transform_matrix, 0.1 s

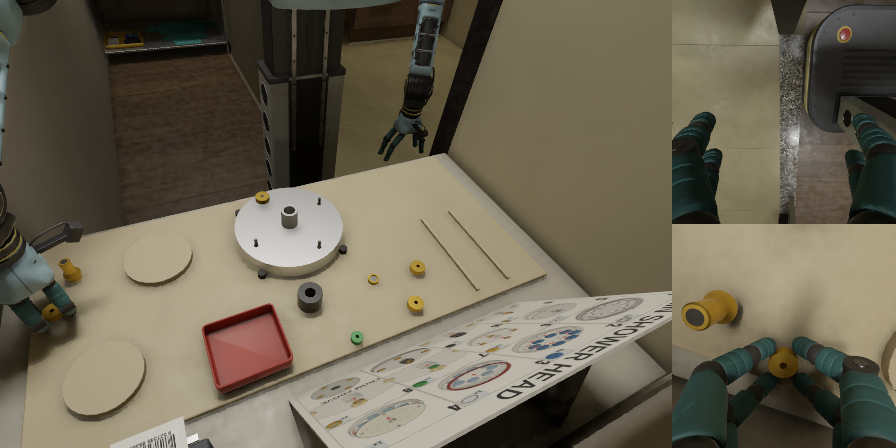R 397 -588 828, 0 0 -100, 90 43 0, 12, tips 18 -14 131, 19 15 131, -19 16 131, -19 -14 131. L 0 309 640, 0 0 -100, 0 -100 0, 112, tips 19 66 131, 19 -66 131, -19 -66 131, -19 66 131. Base. Camera 818 -359 1358, -60 33 -73, 41 91 8
right matrix: -0.428 0.904 0.003 0.397 0.904 0.428 0.003 -0.588 0.002 0.004 -1.000 0.828; gripper: 0.012; thumb: 0.018 -0.014 0.131; index: 0.019 0.015 0.131; middle: -0.019 0.016 0.131; ring: -0.019 -0.014 0.131
left matrix: 1.000 0.000 -0.002 0.000 0.000 -1.000 0.001 0.309 -0.002 -0.001 -1.000 0.640; gripper: 0.112; thumb: 0.019 0.066 0.131; index: 0.019 -0.066 0.131; middle: -0.019 -0.066 0.131; ring: -0.019 0.066 0.131
base: 0.000 0.000 0.000

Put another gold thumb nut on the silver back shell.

right matrix: -0.428 0.904 0.003 0.397 0.904 0.428 0.002 -0.588 0.000 0.004 -1.000 0.827; gripper: 0.004; thumb: 0.018 -0.009 0.131; index: 0.019 0.009 0.131; middle: -0.019 0.012 0.131; ring: -0.019 -0.009 0.131
left matrix: 1.000 0.000 -0.002 0.000 0.000 -1.000 0.000 0.309 -0.002 0.000 -1.000 0.640
